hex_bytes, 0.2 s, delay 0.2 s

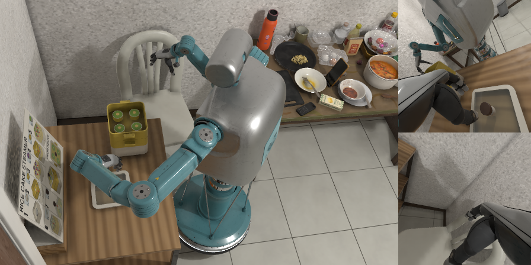R -5 1492 1416, 0 100 0, -88 0 47, 96, tips 15 -12 123, 21 106 124, 4 106 125. L -182 1489 825, -3 100 1, -67 -1 -74, 50, tips 15 -15 124, 23 -80 125, 6 -80 125. Base. Camera 1624, 9 81 57, 99 -12 0

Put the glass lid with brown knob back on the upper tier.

80080080080080080000080080080080080080080080080080481485080B81E760789800800800800800800800800800800800800
